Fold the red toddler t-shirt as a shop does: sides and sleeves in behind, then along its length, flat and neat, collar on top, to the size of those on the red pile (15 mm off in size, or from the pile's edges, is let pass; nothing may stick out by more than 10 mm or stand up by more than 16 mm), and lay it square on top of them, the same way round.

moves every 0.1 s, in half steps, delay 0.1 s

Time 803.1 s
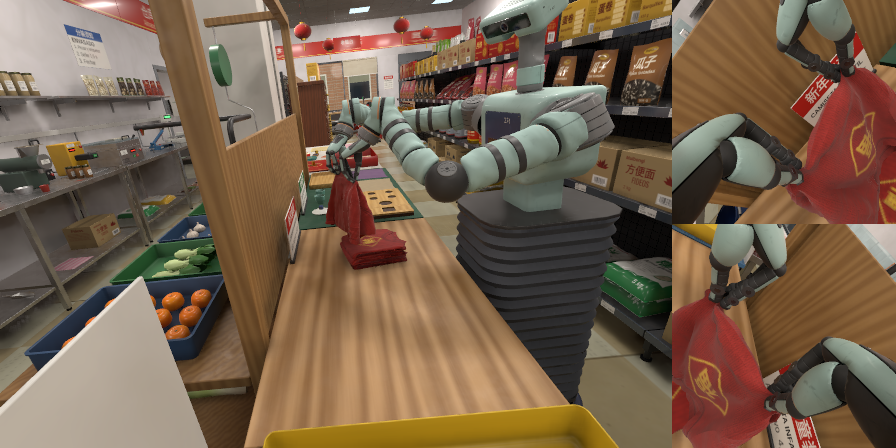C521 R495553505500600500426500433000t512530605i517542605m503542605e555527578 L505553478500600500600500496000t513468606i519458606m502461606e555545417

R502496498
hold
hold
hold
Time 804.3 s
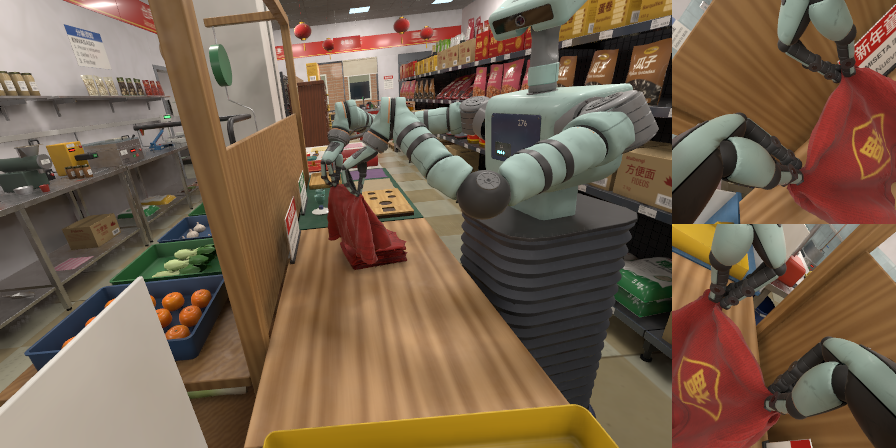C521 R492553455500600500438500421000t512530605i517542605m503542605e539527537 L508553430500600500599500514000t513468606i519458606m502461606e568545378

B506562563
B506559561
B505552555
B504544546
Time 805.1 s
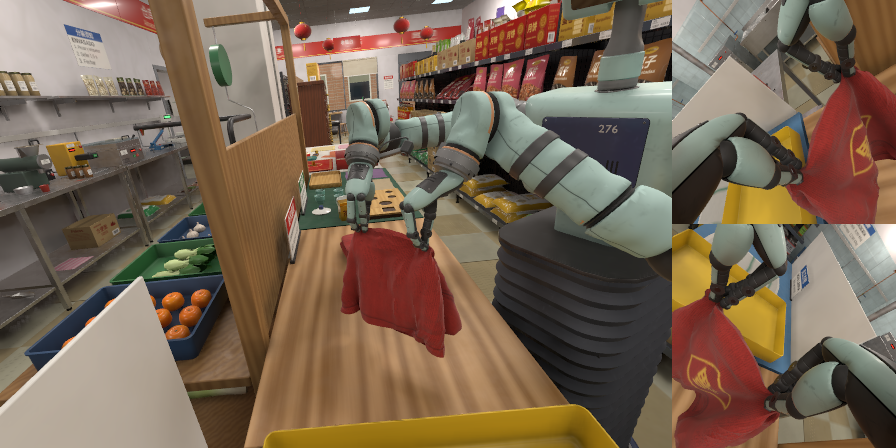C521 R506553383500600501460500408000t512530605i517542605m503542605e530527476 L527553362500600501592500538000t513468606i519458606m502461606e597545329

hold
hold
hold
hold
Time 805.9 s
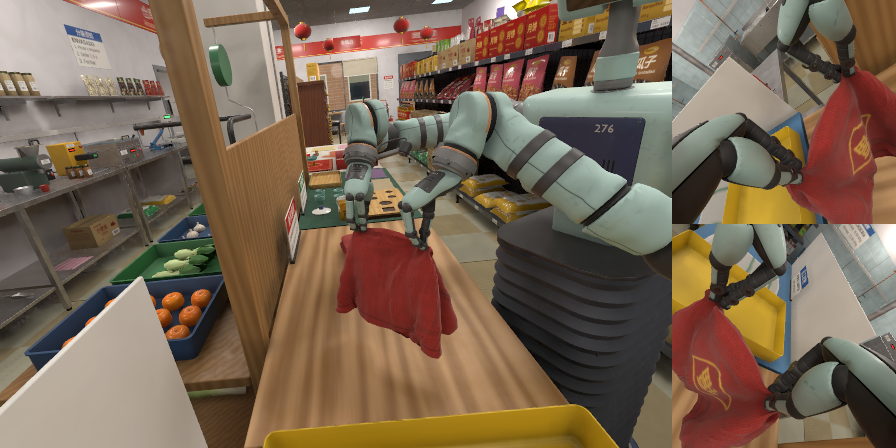C521 R505553385500600500460500408000t512530605i517542605m503542605e530527476 L527553364500600500592500538000t513468606i519458606m502461606e597545329

hold
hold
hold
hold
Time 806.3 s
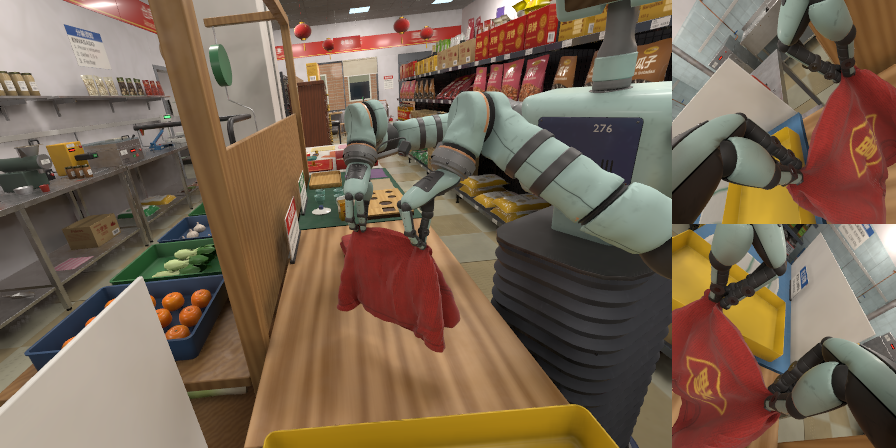C521 R505553385500600500460500408000t512530605i517542605m503542605e530527476 L527553364500600500592500538000t513468606i519458606m502461606e597545329

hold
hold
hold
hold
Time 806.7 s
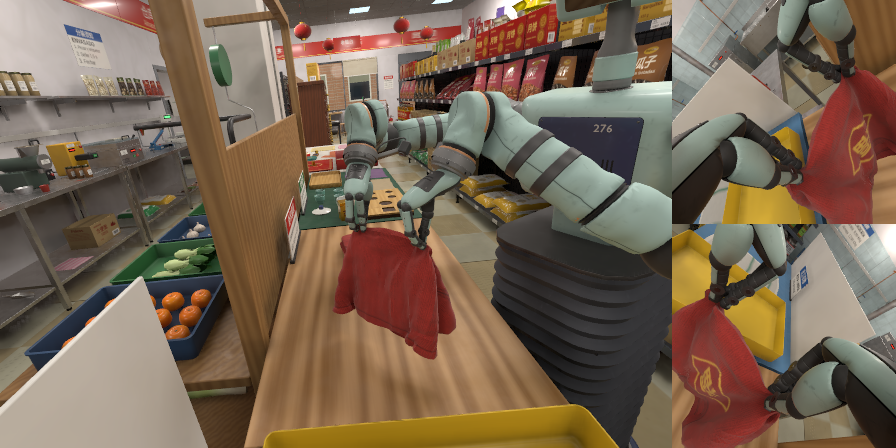C521 R505553385500600500460500408000t512530605i517542605m503542605e530527476 L527553364500600500592500538000t513468606i519458606m502461606e597545329

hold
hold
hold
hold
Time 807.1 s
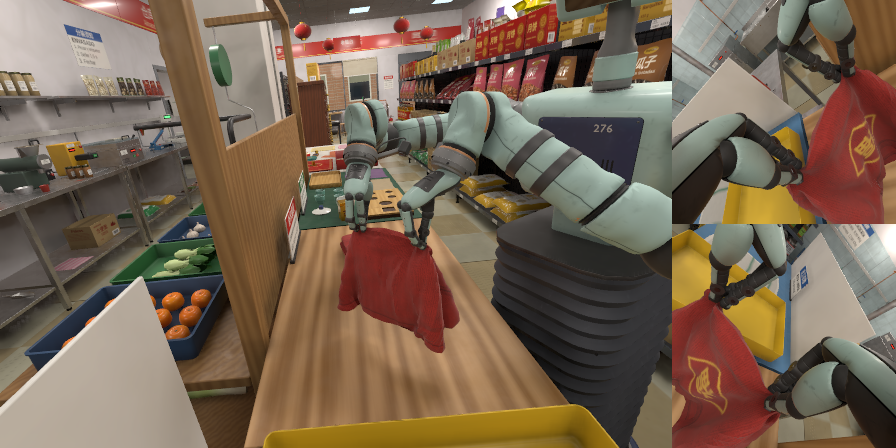C521 R505553385500600500460500408000t512530605i517542605m503542605e530527476 L527553364500600500592500538000t513468606i519458606m502461606e597545329

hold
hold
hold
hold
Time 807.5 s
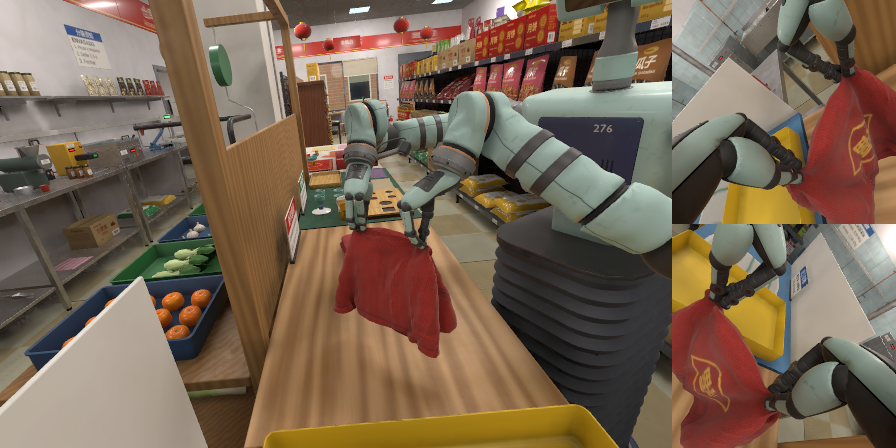C521 R505553385500600500460500408000t512530605i517542605m503542605e530527476 L527553364500600500592500538000t513468606i519458606m502461606e597545329

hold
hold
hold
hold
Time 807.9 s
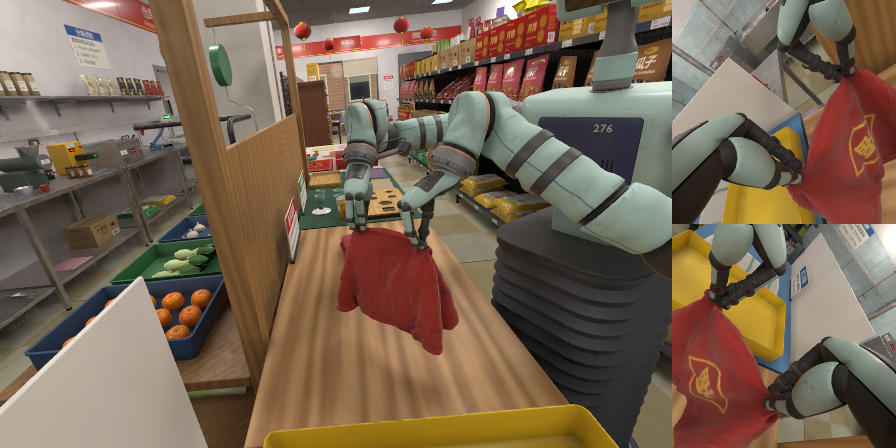C521 R505553385500600500460500408000t512530605i517542605m503542605e530527476 L527553364500600500592500538000t513468606i519458606m502461606e597545329

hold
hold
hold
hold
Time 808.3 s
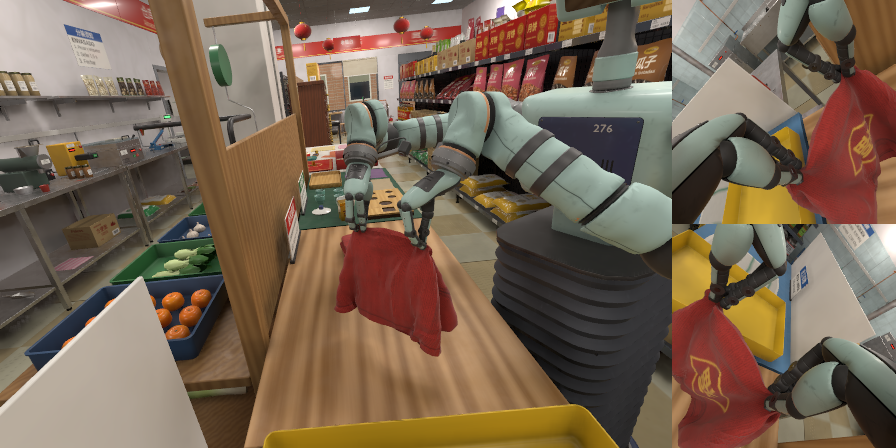C521 R505553385500600500460500408000t512530605i517542605m503542605e530527476 L527553364500600500592500538000t513468606i519458606m502461606e597545329

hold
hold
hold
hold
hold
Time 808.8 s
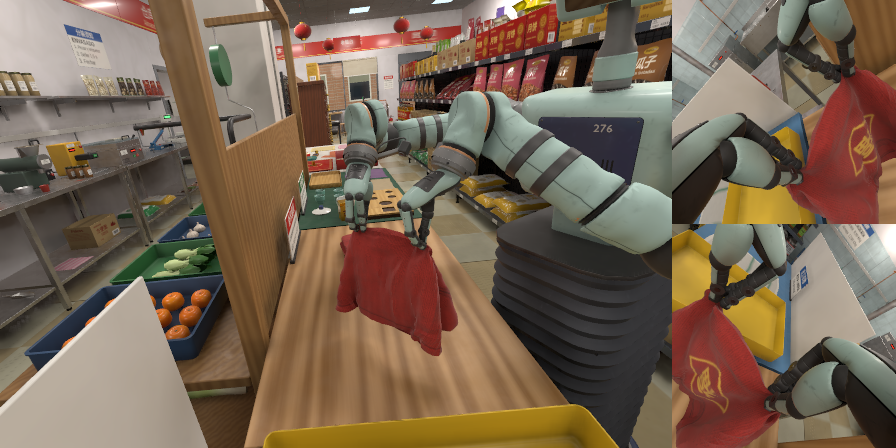C521 R505553385500600500460500408000t512530605i517542605m503542605e530527476 L527553364500600500592500538000t513468606i519458606m502461606e597545329

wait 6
R497496497 L497498497
R489498493498500502500 L489498493498500502500
R482500490497500503500 L482498490497500503500
R474500488497500505500 L476500488497500505500
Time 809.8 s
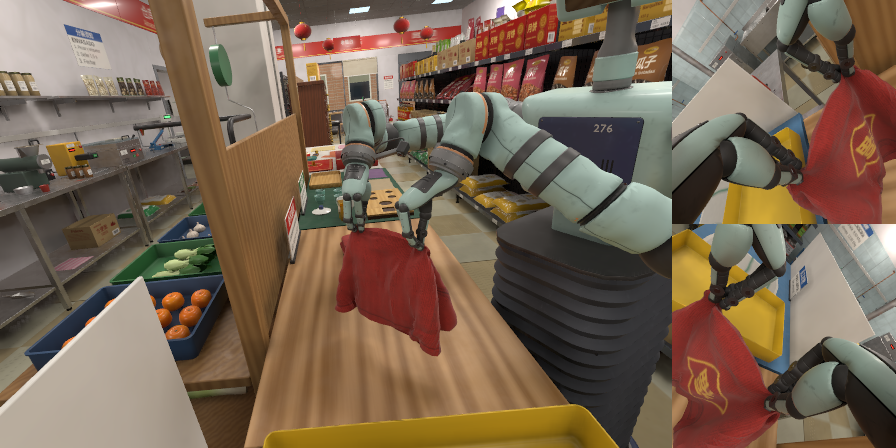C521 R503553384500600499460499408000t512530605i517542605m503542605e530528475 L524553363500600499592501538000t513468606i519458606m502461606e597545330

R471502485495500505500 L472502487495498505500
R469504485495500505500 L470504487495498505500
R466506486494500507500 L470506487494500507500
R468508487494498507500 L471506485492500506500
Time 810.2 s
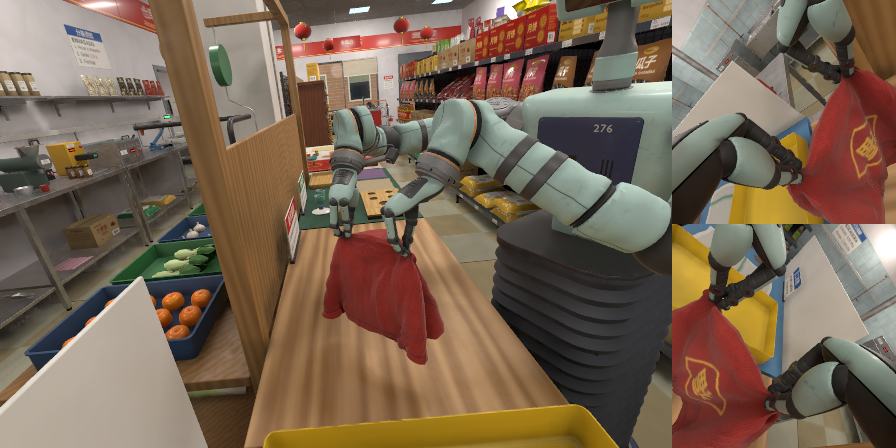C521 R495555380496600495460494408000t512530605i517542605m503542605e530530471 L516555360496600495592506539000t513468606i519458606m502461606e595544332

R470510487492498506500 L471508485492500506500
R472510487492500506500 L470510487494500509500
R472510489494500507500 L472512489494500509500
R470512489494500509500 L472512489492500506500
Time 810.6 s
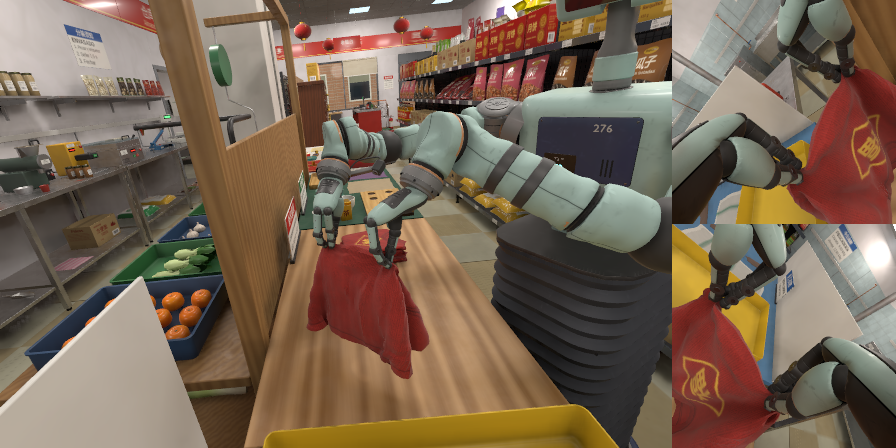C521 R488558378492599491461488408000t512530605i517542605m503542605e530533467 L510557357492599491592511538000t513468606i519458606m502461606e594543333

R468516489492500508500 L470516489492500508500
R468520489492500508500 L468518489492500508500
R471522491492502508500 L470522489492500508500
R477524493492500508500 L475524492492500508500
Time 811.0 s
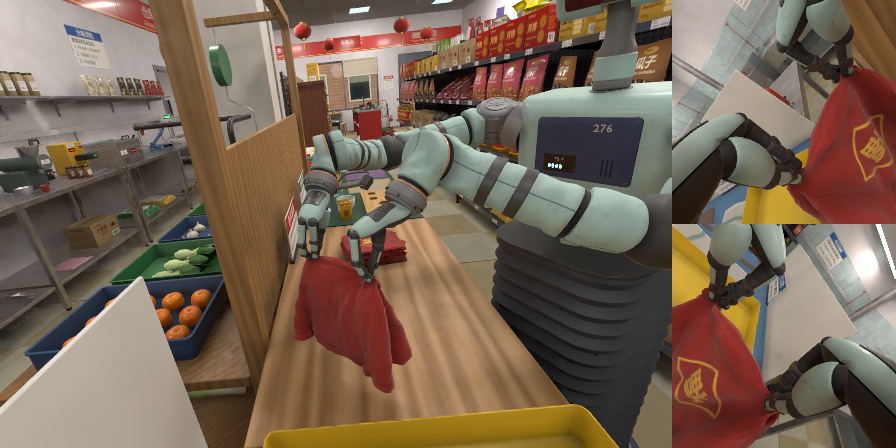C521 R480562375487598485462481409000t512530605i517542605m503542605e531537464 L502562355487598485591518538000t513468606i519458606m502461606e593543336

R485528494492500508500 L487530495494500509500
R497532497492500506500 L497532497494500507500
R502532500494500507500 L502534498494500507500
R503534503497500505500 L504534501495500505500
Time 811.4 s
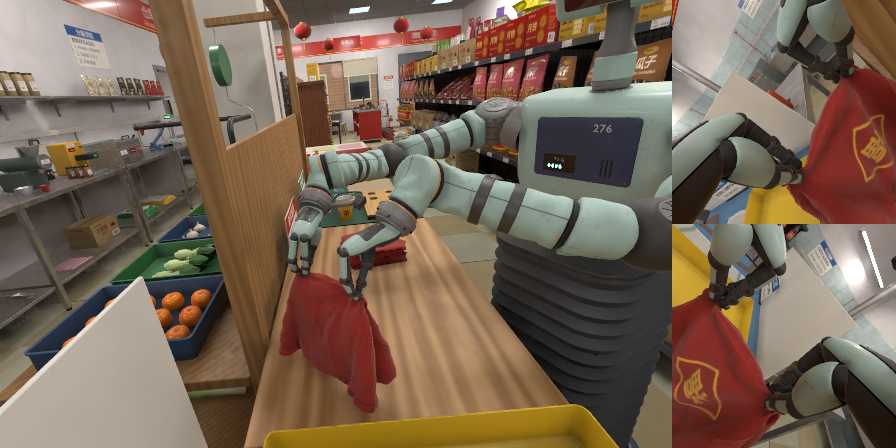C521 R477570374481596479463474411000t512530605i517542605m503542605e533542465 L499570353481596479590525537000t513468606i519458606m502461606e594546337

R510526509497500503500 L510526509497500503500
R519516517 L519516517
R527508527498500502500 L529508525498500502500
R536506533498500502500 L534506532
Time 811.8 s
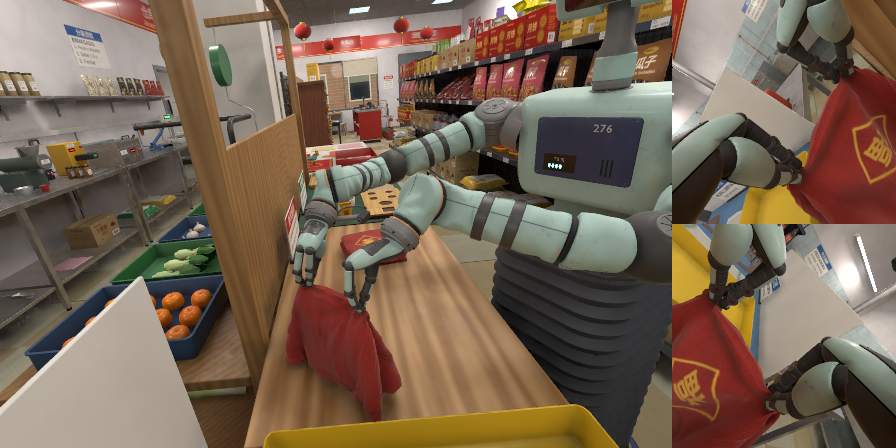C521 R479575376480595478464472411000t512530605i517542605m503542605e534546471 L501575356480595478589527536000t513468606i519458606m502461606e596551337

R535508535 L534508532500500502500e508518502
R530512531 L530512529e508516502
R527514527 L529516527
R526516522 L525516524
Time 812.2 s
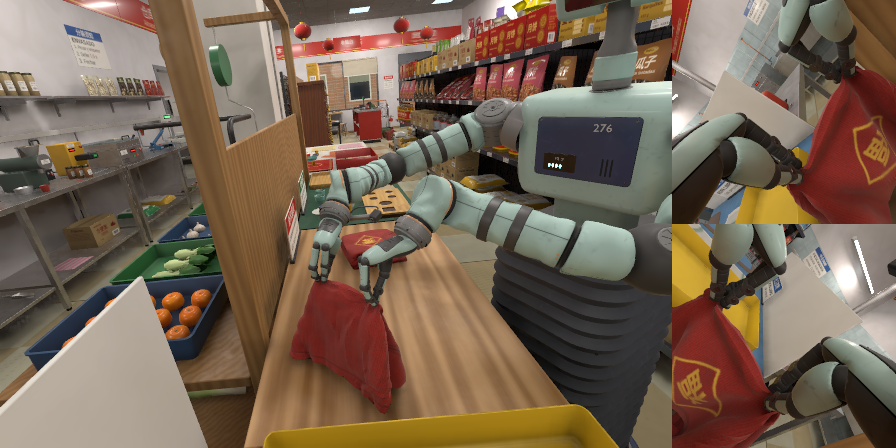C521 R486578383479595477464471411000t512530605i517542605m503542605e535550480 L507578363478595477589529536000t513468606i519458606m502461606e598555337

R515508514 L515508514
R507500504
hold
hold
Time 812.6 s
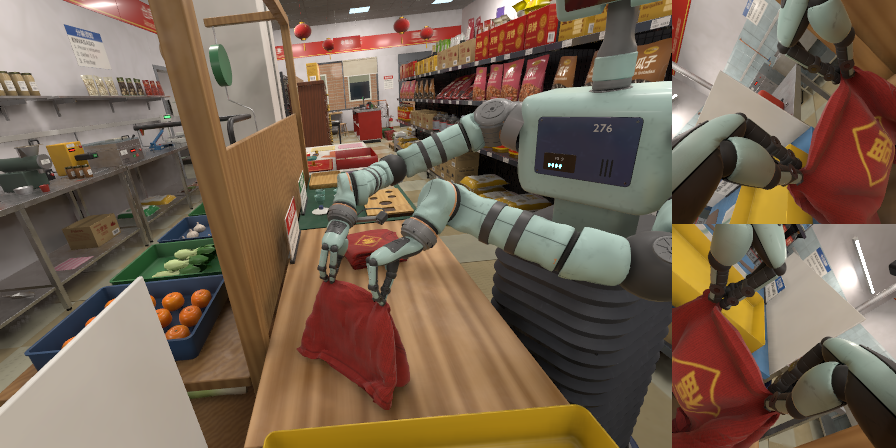C521 R488580386479595477464471411000t512530605i517542605m503542605e536551482 L509580366479595477589529536000t513468606i519458606m502461606e598557338

hold
L504496499
R504496499 L505496497
R505496497
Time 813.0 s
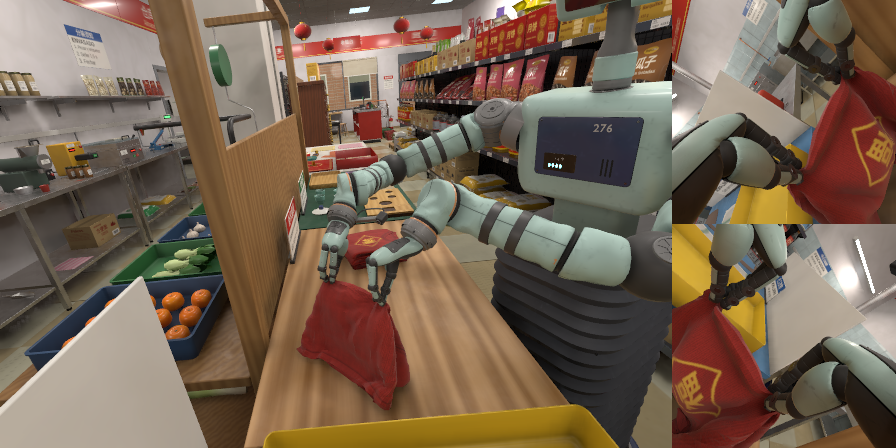C521 R488580386479595477464471411000t512530605i517542605m503542605e536551482 L510580365479595477589528536000t513468606i519458606m502461606e598557338

hold
R502496498 L504498499
hold
hold
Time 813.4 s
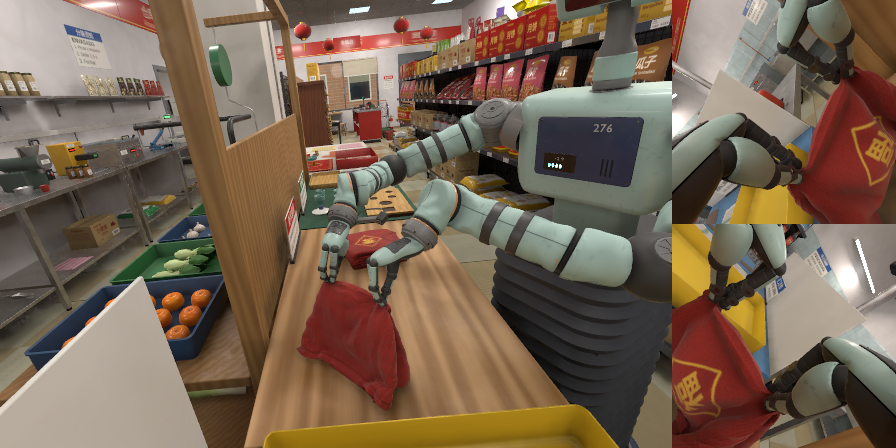C521 R488580385479595477464471411000t512530605i517542605m503542605e536551482 L510580365479595477589528536000t513468606i519458606m502461606e599557338

R512506511 L512506509
R522516521 L522516519
R525520524 L527518525
R526520522 L525520524
R526520522 L524522522
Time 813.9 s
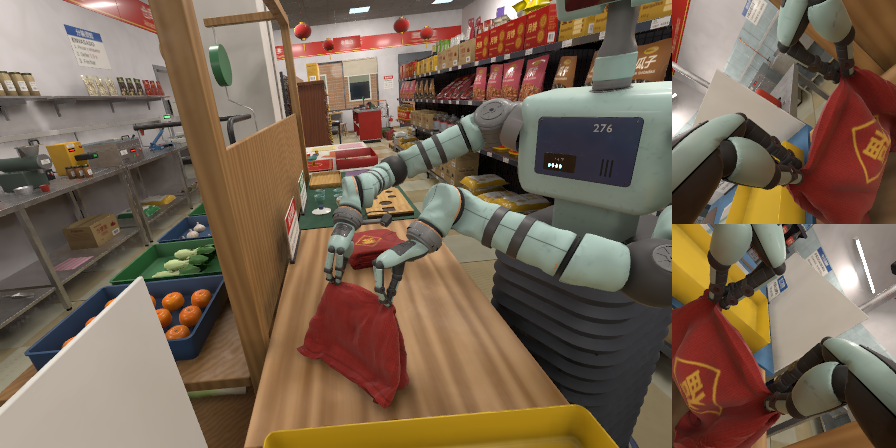C521 R492584389479595477464471411000t512530605i517542605m503542605e538554488 L514584369479595477589529536000t513468606i519458606m502461606e601562340

R524522522 L524524522
R524524522 L524524520e507514506
R524524522 L524524520
R522524519 L524524522
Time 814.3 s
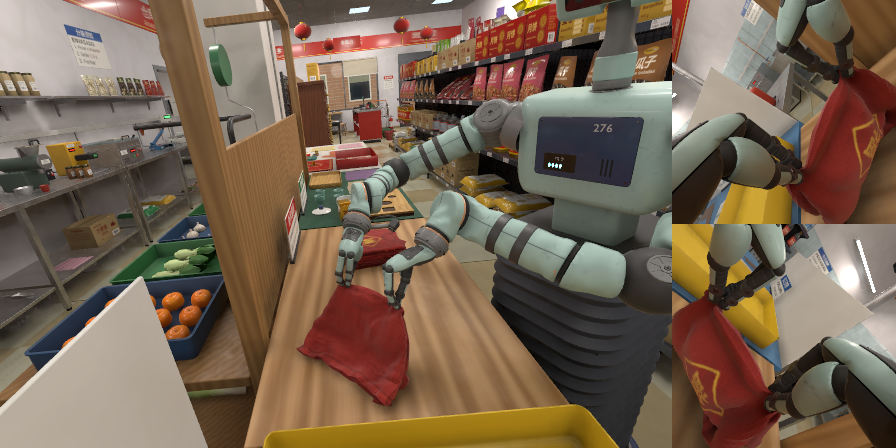C521 R497589394479595477464471411000t512530605i517542605m503542605e541557494 L518590374479595477589529536000t513468606i519458606m502461606e603566341

R522524519 L524524522
R524524520 L522524519
R522526521 L522524519
R520526521 L522526519
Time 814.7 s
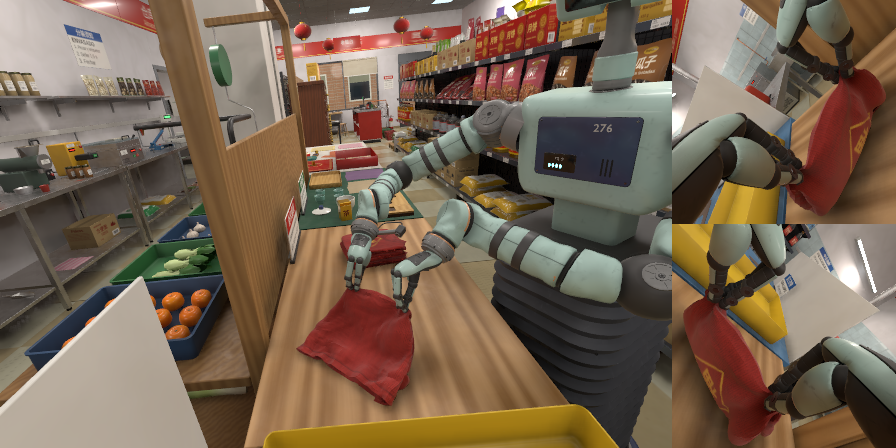C521 R501596399479595477464471411000t512530605i517542605m503542605e545560499 L523596379479595477589528536000t513468606i519458606m502461606e605570344

R522524519 L522526519
R522524519 L522526519
R522526519 L522524519e505510505
R522526519 L522524519e505508505
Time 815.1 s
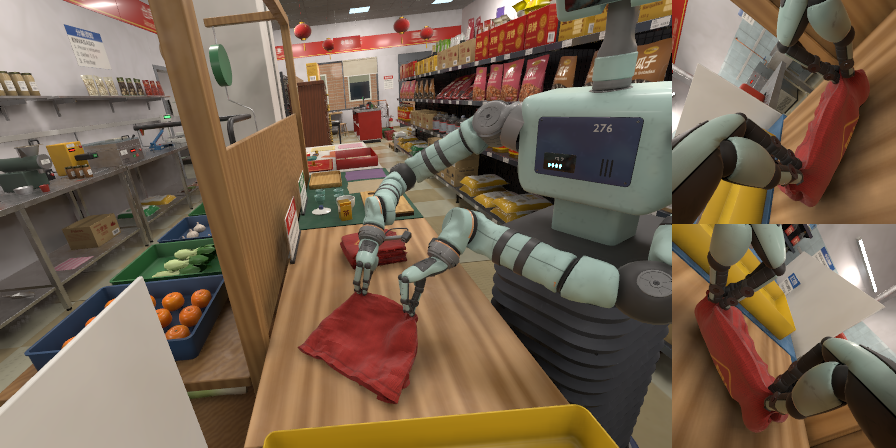C521 R505602404479595477464471411000t512530605i517542605m503542605e549564503 L527602384479595477589528536000t513468606i519458606m502461606e607574346

R520526519 L521524517
R520524519 L520524519
R522524519 L522526521
R524524522 L524526520
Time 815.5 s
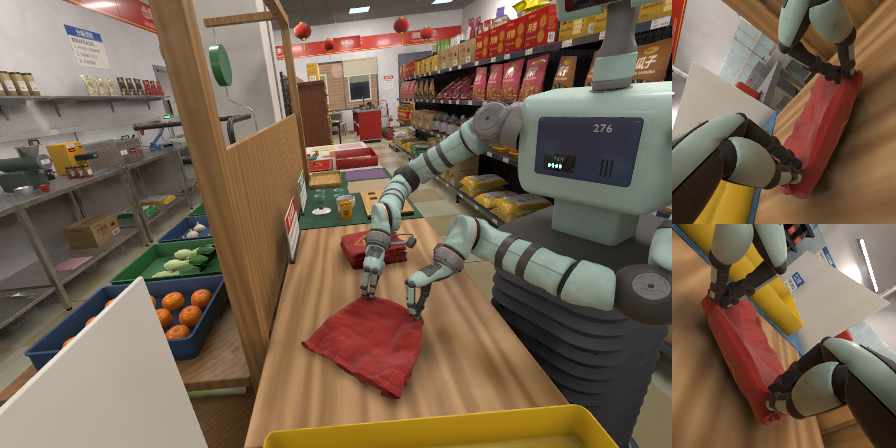C521 R509608408479595477464471411000t512530605i517542605m503542605e553566507 L531608388479595477589528536000t513467606i519458606m502461606e609577349

R522524521 L522524519
R521522517 L520522519
R517520514 L519520515
R514516511 L514516509
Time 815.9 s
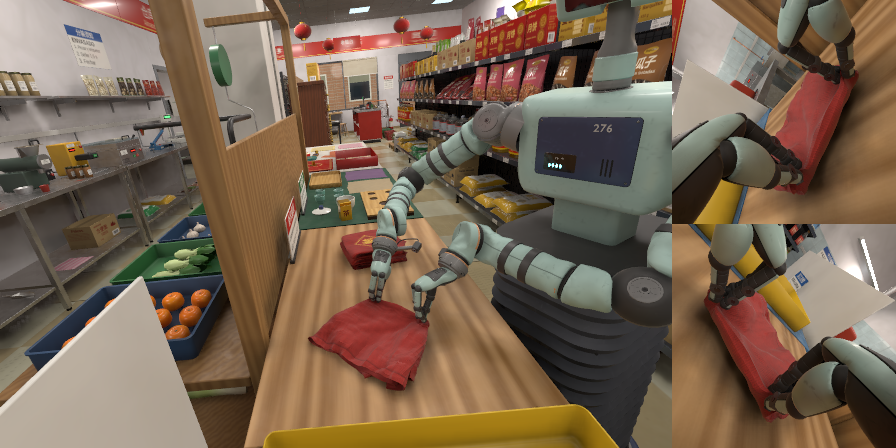C521 R514614412479595477464471411000t512530605i517542605m503542605e557569511 L535614392479595477589529536000t513467606i519458606m502461606e612580351

R510510509 L510510509
R507504504 L507504504
hold
hold
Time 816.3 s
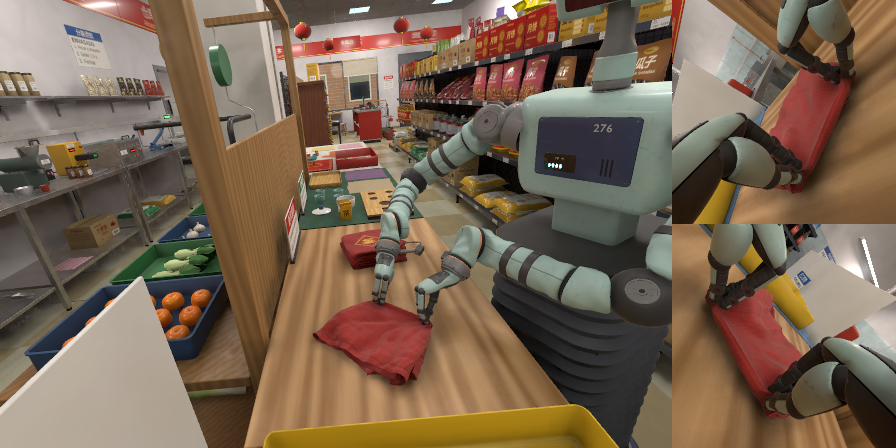C521 R515617414479595477464471411000t512530605i517542605m503542605e559569512 L537616394479595477589528536000t513468606i519458606m502461606e613581352

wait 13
Ri499486493
Rt502516494i500493497m501499498 Lt502484494i498507497m502501498
Rt501501498i500507500m500509500 Lt501500498i499493500m501490500
Rt500491499i500516500m500514500 Lt500511499i499484501m501483500
Rt500489499i500517500m500515500 Lt500514499i499483500m501483499
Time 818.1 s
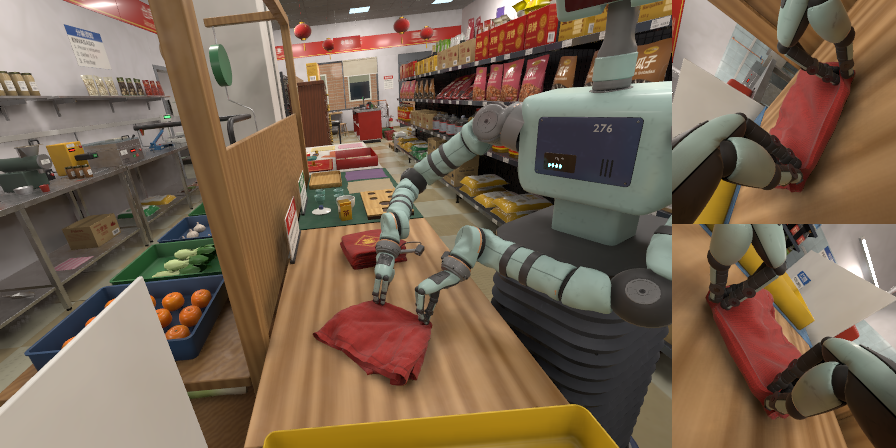C521 R515617414479595477464471411006t513530604i518548605m503550605e559569512 L537616394479595477589528536004t513468605i518452606m503452606e613581352

Ri500512500m500509500 Li499489499m501489499
Rt500495500i500504500 Lt500506500i500497499m500496500
Lt500501500
Ri500499500 Li500501500
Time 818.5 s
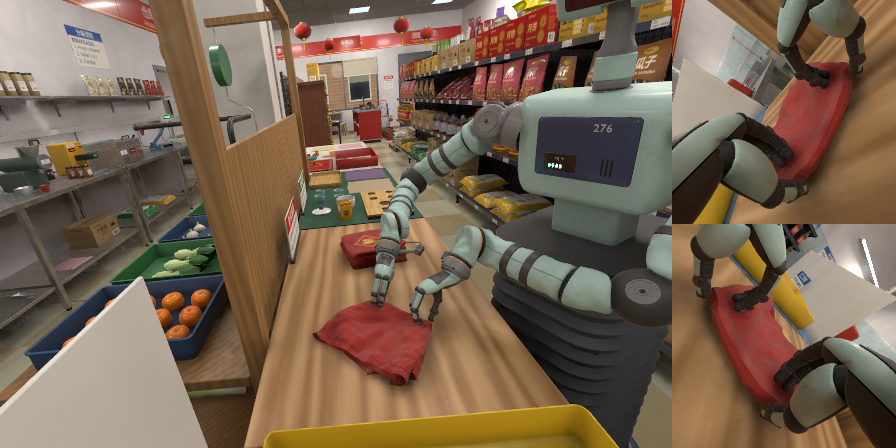C521 R515617414479595477464471411026t513520604i518559605m503558605e559569512 L537616394479595477589528536025t513480605i518442605m503442605e613581352

hold
R502496498t500501500 L502496498
R500496498 L500496498500502500500
hold
R502496498
L503496497
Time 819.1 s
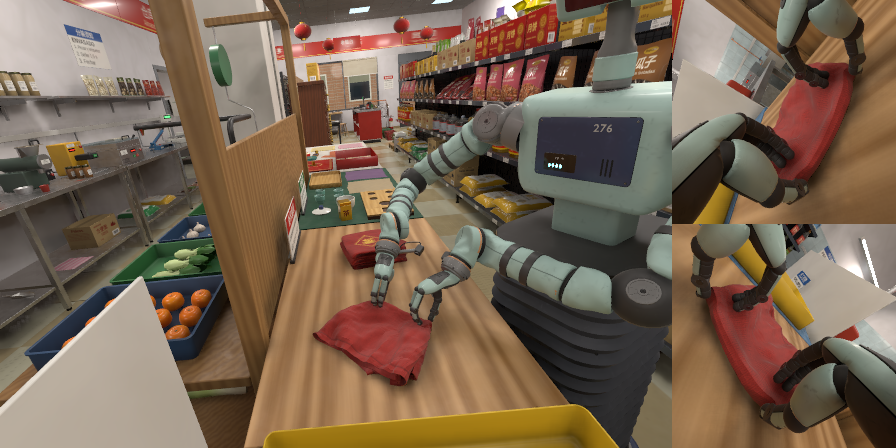C521 R515616414479595477464471411025t513521604i518558605m503558605e558569512 L537616394479595477589528535024t513479604i518442605m503442606e612581352

hold
hold
R502494498t500499500i500501500 L502496500t500501500
R504486501502500500500t500493500i500507500m500506500 L504488501502500498500t500506500i500494500m500494500
